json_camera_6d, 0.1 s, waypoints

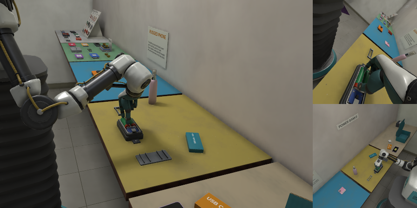R -121 53 998, -5 92 39, -38 -38 84, 27, tips 15 17 124, 15 73 125, 6 44 74, -9 40 66, -21 39 60. Base. Camera 1381, 6 -92 -39
{"arm": {"position": [-0.121, 0.053, 0.998], "rotation": [-0.922, 0.105, -0.372, -0.383, -0.378, 0.843], "gripper": 0.027, "thumb": [0.015, 0.017, 0.124], "index": [0.015, 0.073, 0.125], "middle": [0.006, 0.044, 0.074], "ring": [-0.009, 0.040, 0.066], "little": [-0.021, 0.039, 0.060]}, "base": [0.000, 0.000, 0.000]}

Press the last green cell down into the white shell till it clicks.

{"arm": {"position": [-0.122, 0.065, 1.001], "rotation": [-0.917, 0.095, -0.388, -0.393, -0.378, 0.838], "gripper": 0.017, "thumb": [0.015, 0.026, 0.124], "index": [0.016, 0.067, 0.124], "middle": [0.006, 0.044, 0.072], "ring": [-0.009, 0.040, 0.064], "little": [-0.021, 0.039, 0.058]}, "base": [0.000, 0.000, -0.001]}
